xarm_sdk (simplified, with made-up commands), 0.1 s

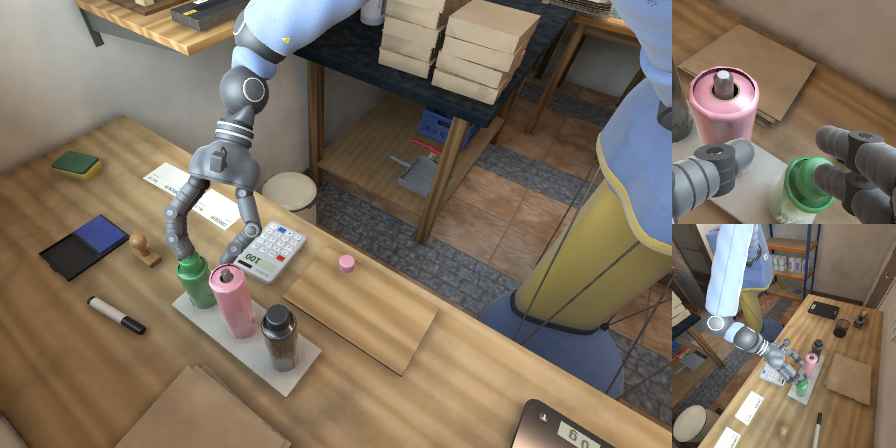R 525 -989 1075, 75 -1 -66, 14 -98 17, 45, tips 0 -34 177, 15 33 178, -15 34 177. Base. Camera 817 -703 1572, -63 -16 -76, -28 96 4
arm.set_servo_cartesian([524.6, -988.7, 1074.7, 165.8, -46.8, 18.8])
arm.set_gripper_position(249)
arm.move_thumb(0.0, -33.9, 176.6)
arm.move_index(15.2, 32.7, 178.3)
arm.move_middle(-15.2, 33.9, 176.8)
base.move(0.0, 0.0, 0.0)

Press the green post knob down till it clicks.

arm.set_servo_cartesian([524.5, -987.8, 1057.0, 167.4, -46.6, 17.4])
arm.set_gripper_position(245)
arm.move_thumb(0.0, -33.6, 176.6)
arm.move_index(15.2, 32.9, 178.4)
arm.move_middle(-15.2, 32.4, 177.9)
base.move(0.0, 0.1, 0.0)
